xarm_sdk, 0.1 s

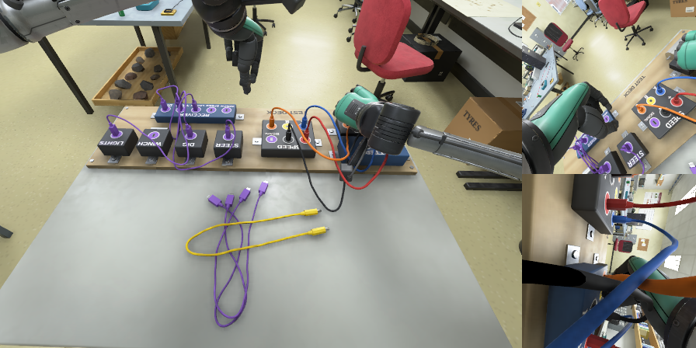R 620 -235 47, 55 -58 -60, 75 65 6, 0, tips 14 38 124, 16 58 127, 6 44 67, -9 40 60, -21 40 54. L 606 23 153, 1 1 -100, -96 27 0, 13, tips 15 -27 124, 15 -67 125, 6 -43 74, -10 -41 66, -21 -39 60. Base. Head 0 40. Camera 162 1 399, 64 0 -77, 0 -100 0
right.set_servo_cartesian([620.0, -235.3, 47.2, 174.7, 53.0, 126.8])
right.set_gripper_position(0)
right.move_thumb(13.6, 37.7, 124.4)
right.move_index(15.5, 58.3, 126.8)
right.move_middle(6.1, 43.9, 67.3)
right.move_ring(-9.4, 40.5, 59.5)
right.move_little(-20.9, 40.2, 54.0)
left.set_servo_cartesian([606.3, 23.1, 153.5, -179.9, 0.9, -105.9])
left.set_gripper_position(115)
left.move_thumb(15.4, -27.1, 124.3)
left.move_index(14.9, -66.8, 125.5)
left.move_middle(6.5, -43.4, 74.0)
left.move_ring(-9.7, -40.6, 66.4)
left.move_little(-21.2, -39.3, 59.7)
base.move(0.0, 0.0, 0.0)
head.move(0.0, 39.9)

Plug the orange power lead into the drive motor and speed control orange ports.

right.set_servo_cartesian([619.8, -236.7, 44.9, 175.6, 52.3, 127.4])
right.move_thumb(17.1, 55.7, 118.2)
right.move_index(19.5, 35.9, 118.3)
right.move_middle(6.1, 43.9, 65.0)
right.move_ring(-9.5, 40.5, 58.2)
right.move_little(-20.8, 40.6, 52.5)
left.set_servo_cartesian([606.8, 22.5, 153.2, -179.9, 0.9, -105.9])
left.set_gripper_position(111)
left.move_thumb(15.4, -27.4, 124.3)
left.move_index(15.5, -67.0, 125.5)
left.move_middle(6.4, -44.1, 73.8)
left.move_little(-21.0, -39.3, 59.8)
base.move(-0.1, -0.2, 0.0)
head.move(0.2, 39.8)
